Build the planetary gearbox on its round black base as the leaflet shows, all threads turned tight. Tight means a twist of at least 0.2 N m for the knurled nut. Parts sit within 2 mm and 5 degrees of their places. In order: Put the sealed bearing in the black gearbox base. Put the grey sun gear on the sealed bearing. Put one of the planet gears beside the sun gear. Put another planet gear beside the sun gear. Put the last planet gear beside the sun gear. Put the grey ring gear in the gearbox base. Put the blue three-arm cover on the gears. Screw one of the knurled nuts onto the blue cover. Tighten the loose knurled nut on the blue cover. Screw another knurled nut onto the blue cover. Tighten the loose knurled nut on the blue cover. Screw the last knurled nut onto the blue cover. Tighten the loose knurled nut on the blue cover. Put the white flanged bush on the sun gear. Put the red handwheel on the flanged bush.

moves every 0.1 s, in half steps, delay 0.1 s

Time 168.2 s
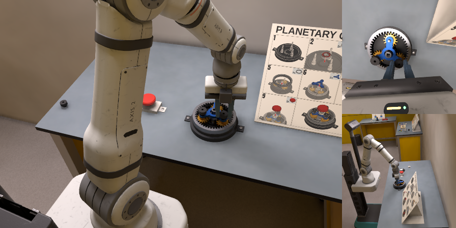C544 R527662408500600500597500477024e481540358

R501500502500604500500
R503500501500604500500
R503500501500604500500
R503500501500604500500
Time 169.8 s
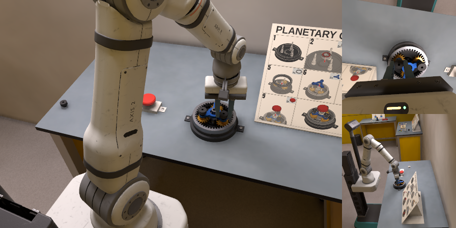C544 R527662408500600500402500519024e481540358

R500498500500512500500
hold
hold
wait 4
R500498500500526500500
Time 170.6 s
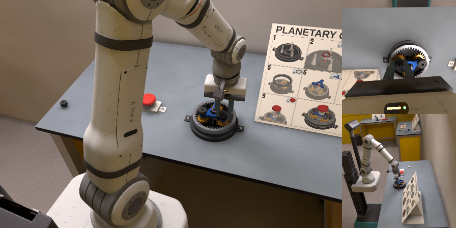C544 R527662408500600500404500527023e481540357

R500498500500546500500
R502498499500534500500
R502498499500514500500
hold
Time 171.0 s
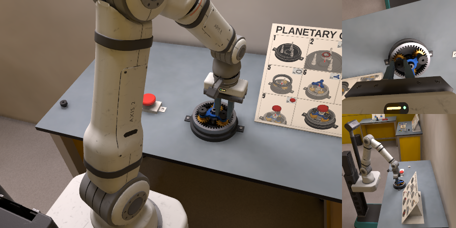C544 R527662408500600500411500546024e481540357

hold
hold
R502498499500500500510
R502498499500500500507
hold
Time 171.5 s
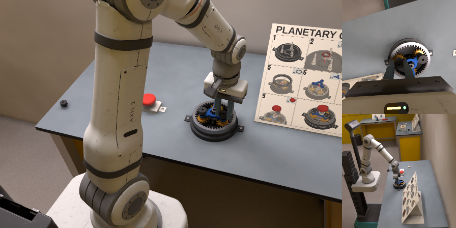C544 R527662408500600500412500548025e481540357

R500498500
R498490501
R498476501500496500500
R485468503500488500514
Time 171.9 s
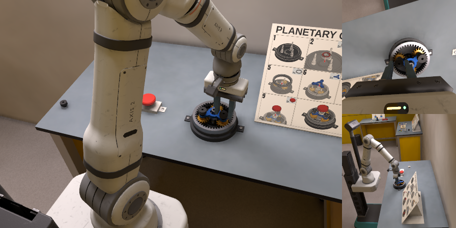C544 R528660408500600500412500548031e481540357

R463472510500474500500
R445480515500466500500
R437490518500464500500
R436496519500462500500
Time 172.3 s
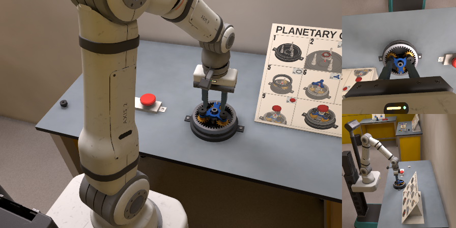C544 R519655411500600500404500529044e475538353

R436500519500462500500
R437504518500462500500
R437504518501464502500
R437504518499464503500
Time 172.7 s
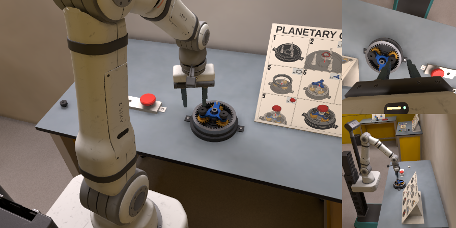C544 R505655415501600500400501500045e470537352

R436504519498462501500
R436504519500462500500
R436504519501464502500
R436504516501464502500
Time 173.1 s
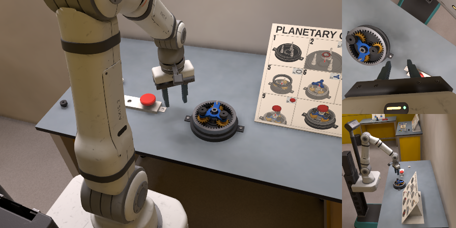C544 R491656420501600500404500472045e467537353

R437504518501462502500
R436504519501462502500
R436504519500464500500
R437504518500464500500
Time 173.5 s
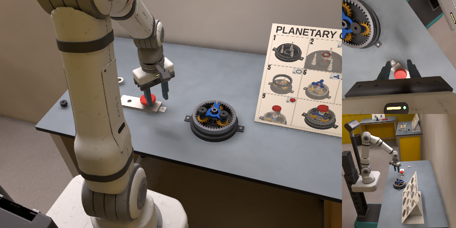C544 R477657424500600500416500446045e464537354

R437504518499462503500
R437504518499462503500
R436504519500464500500
R436504519500464500500
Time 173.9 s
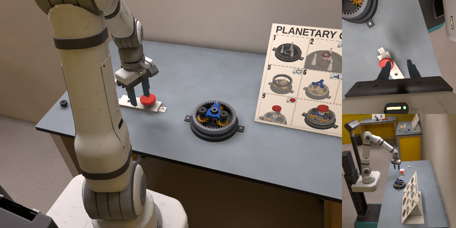C544 R463658428500600500434500425045e461538358

R437504518501464502500
R437504518501464502500
R435504518501462502500
R436504519500462500500
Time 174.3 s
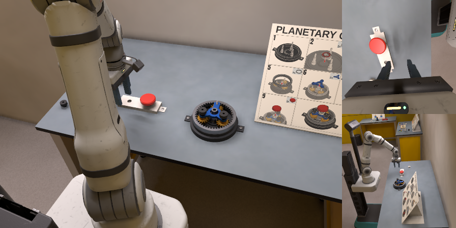C544 R449659432500600500458500409045e457539362

R437504518500464500500
R437504518499464503500
R436504519499464503500
R436504519500462500500
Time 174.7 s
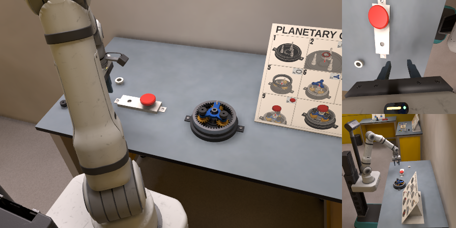C544 R435660436500600500485500401045e452541366

R437504518500462500500
R437504518501464502500
R436504519501464502500
R436504519500464500500
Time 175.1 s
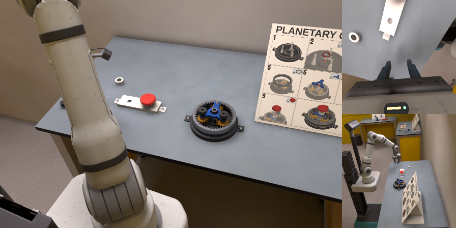C544 R421661441500600500514500401045e446543371

R437504518500462500500
R437506518501462502500
R437506518501464502500
R437510518500464500500
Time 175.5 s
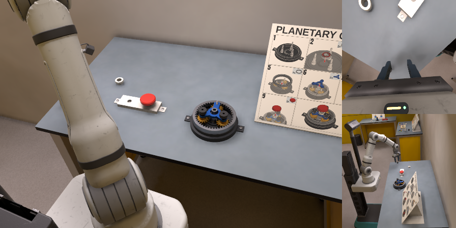C544 R407662445500600500541500409045e439547376

R437512518500462500500
R444520516500468500500
R456530513498476501500
R472534509499486503500
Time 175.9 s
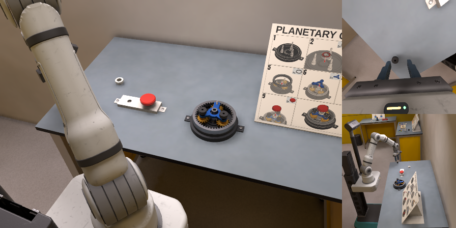C544 R394666449501600500563500422045e431552382

R488526503
R497516499
hold
hold
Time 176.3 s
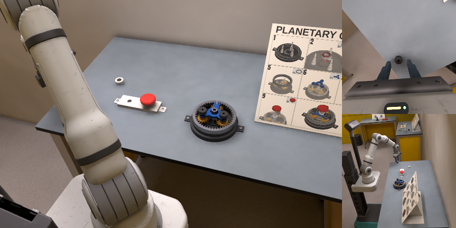C544 R391671449499600500566500425045e428555385

hold
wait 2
R501512502
R501522502
R501524502
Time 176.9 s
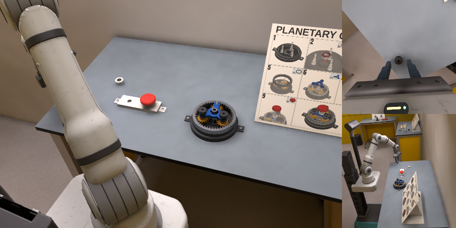C544 R391672449499600500566500425045e428556386

R501518502
hold
R500502500
R500500500502500499468
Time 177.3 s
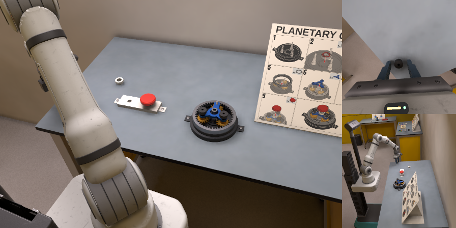C544 R391676450499600500566500425045e427557388

hold
hold
hold
hold
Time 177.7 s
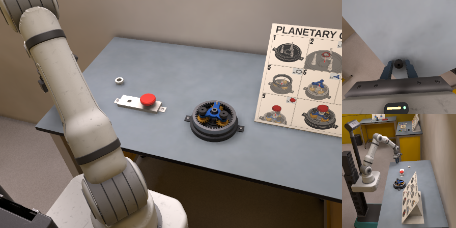C544 R391676450500600500566500425031e427557388

hold
hold
hold
R502482499500496500500
R508468497500492500500
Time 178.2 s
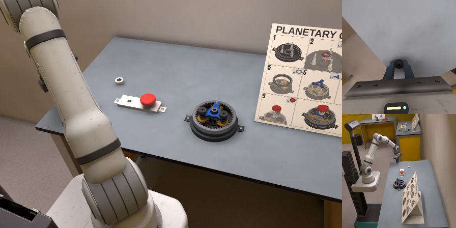C544 R391676450500600500566500425023e427557388

R533462492500484500500
R558466490499474498500
R575472486499466498500
R581480484500464500500
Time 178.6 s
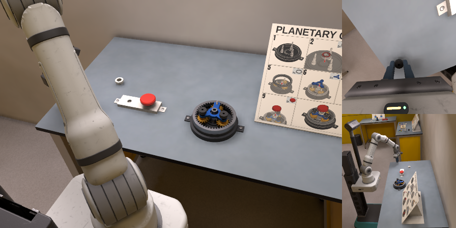C544 R398669449500600500575500434023e432552383

R584484485500464500500
R585486486499464498500
R584488485499464498500
R585488483499464498500
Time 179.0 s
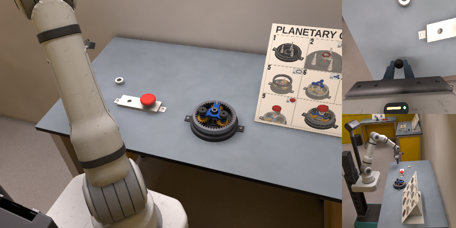C544 R416665445499600500590501457023e442547378

R585488483499464498500
R584488485500464500500
R585488486502464499500
R585488486501464497500
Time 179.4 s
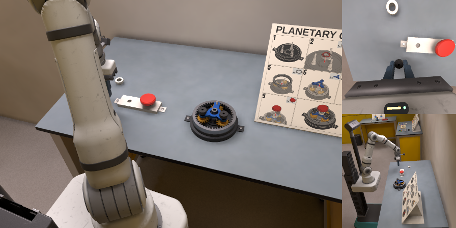C544 R435662442499600500599501483023e450543372

R584488485499464498500
R584488485499464498500
R585488483499464498500
R584488485502464499500
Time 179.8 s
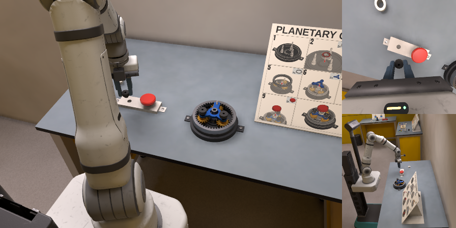C544 R454660438499600500599501511023e457541367

R584488485502464499500
R585488483499464498500
R585486486499464498500
R585488486501464497500
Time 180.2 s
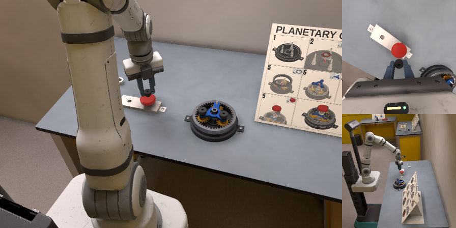C544 R472657434499600500593501537023e463539363

R585488486501464497500
R585488486499464498500
R585488486499464498500
R584488485499464498500
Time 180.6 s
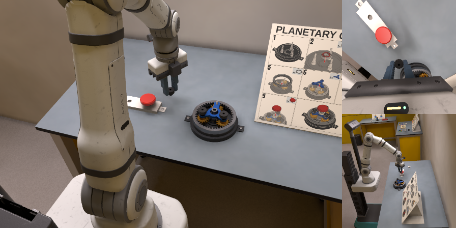C544 R491654431500600500579500561023e468539361

R584488485500464500500
R585490483500464500500
R586494485501464497500
R582502486501466497500
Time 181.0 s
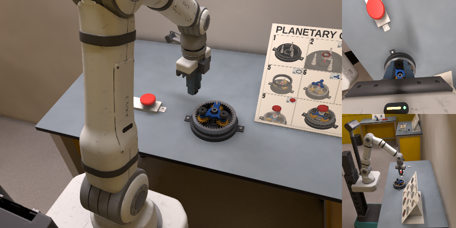C544 R510652427499600500559501580023e474540360

R565514490499474498500
R545526491499484498500
R522526497
R506520498500492500500
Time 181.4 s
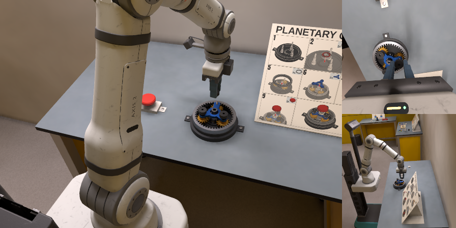C544 R524655425500600500542500591023e480542363

R500510500500460500500
R498504501500424500500
R498500501500408500500
R500500500500404500500
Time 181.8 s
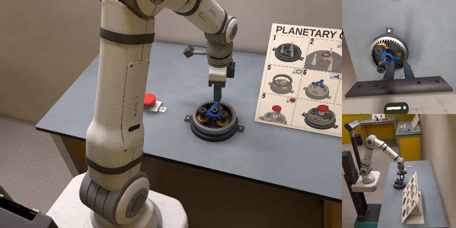C544 R525658425500600500513500599023e481542365

R500500500500404500500
R499500498500410500500
R499498498500440500500
R500498500500472500500
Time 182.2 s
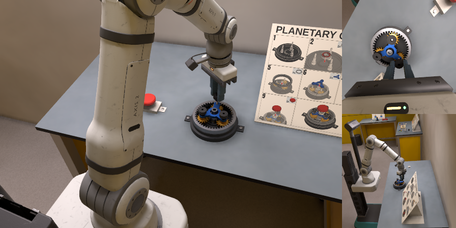C544 R525658425500600500445500584023e481542365

R500500500501490502500
R500500500
R500500500500500500500
hold
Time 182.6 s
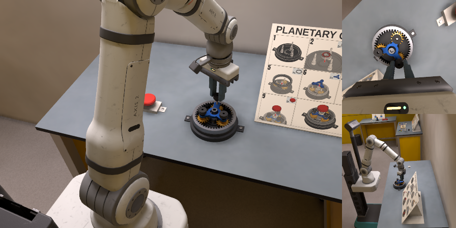C544 R525658425499600500435500576023e482542365

hold
hold
R500502500
R500504500
R500508500
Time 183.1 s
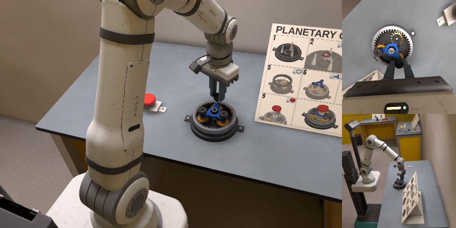C544 R525658425500600500435500576023e482542365

R500510500
R500512500
R500512500500508500500
R500510500500546500500
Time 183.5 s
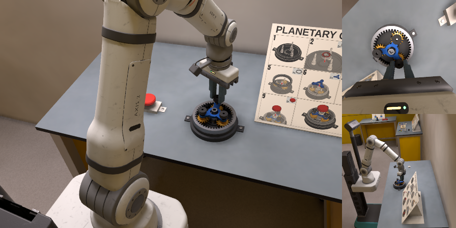C544 R525660425500600500435500576023e482543366

R500502500502586499500
R501502502502606499500
R501502502500608500500
R501502502500608500500
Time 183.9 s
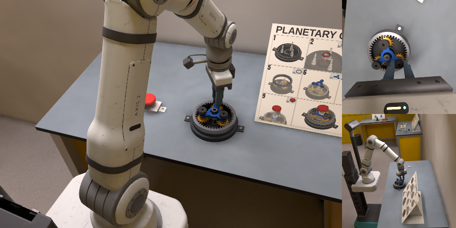C544 R525661424500600500494500600023e483543366

R501502502500610500500
R501502502500610500500
R501502502500610500500
R501502502500608500500
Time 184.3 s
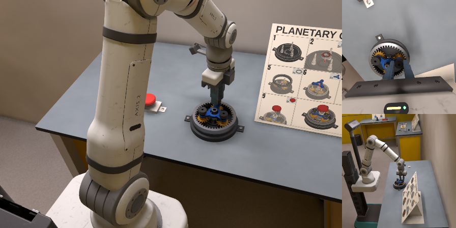C544 R525661424500600499569500572023e483543366

R501502502502608499500
R501502502502610499500
R501502502500610500500
R501502502500608500500
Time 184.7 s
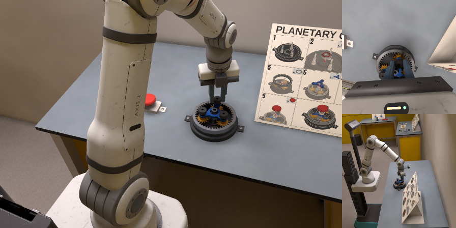C544 R525661424500600500600500497023e483543366

R501502502502608499500
R501502502502610499500
R501502502501610502500
R501502502501610502500
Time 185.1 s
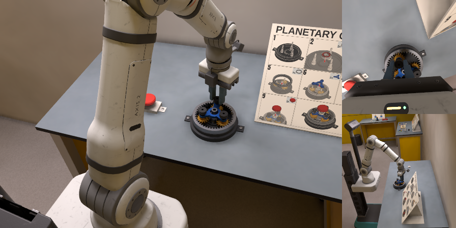C544 R525661424500600500566500425023e483543366

R501502502500610500500
R501502502500608500500
R501502502502608499500
R501502502502610499500
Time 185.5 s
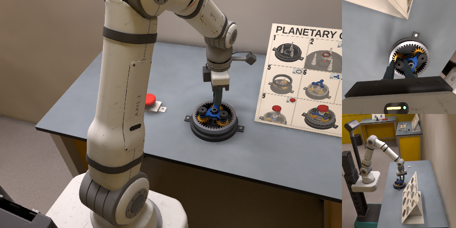C544 R525661424500600500489500401023e483543367

R501502502500610500500
R501502502500608500500
R501502502502608499500
R501502502502610499500
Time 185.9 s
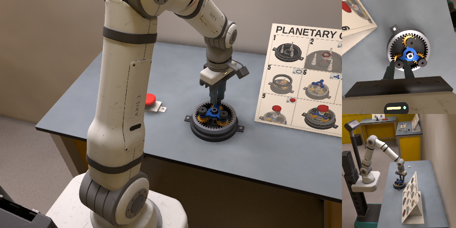C544 R525661424500600500419500441023e483543367

R501502502500610500500
R501502502500610500500
R501502502502602499500
R501502502502562499500
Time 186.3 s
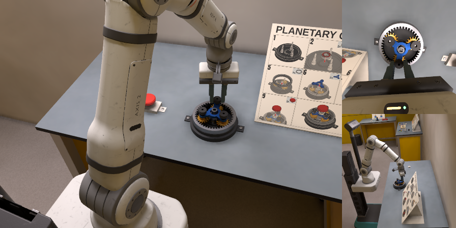C544 R525661424500600500402500519023e483543367

R501502502500522500500
hold
hold
R501502502500502500510
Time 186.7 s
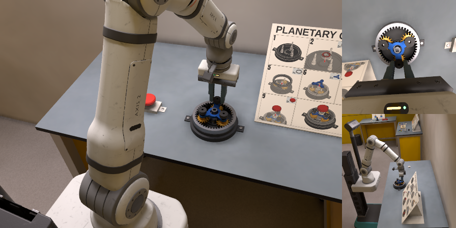C544 R525661424500600500407500537023e483543366

R501502502500498500508
R501502502500458500500
R500502500500414500500
R499500498502394499500
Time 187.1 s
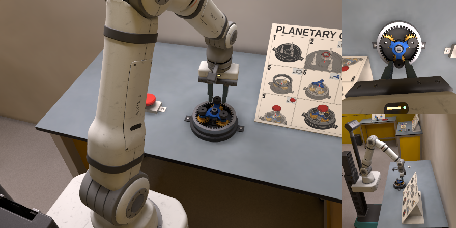C544 R525662425500600500401500517031e483544367

R500498500502390499500
R500498500500392500500
R500500500500392500500
R500500500500392500500
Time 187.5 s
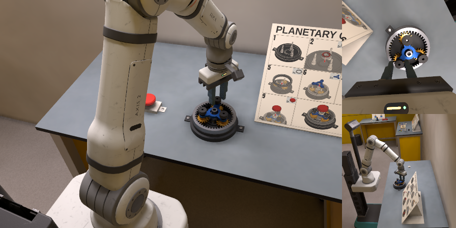C544 R525661425500600500421500439031e483543366

R500500500500392500500
R500500500499390498500
R500500500499390498500
R499500498500392500500
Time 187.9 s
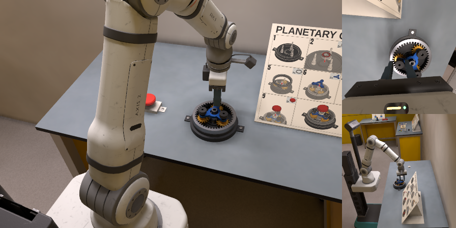C544 R525662425500600500491500400031e483543367

R500500500500392500500
R500500500500392500500
R500500500500392500500
R500500500500392500500
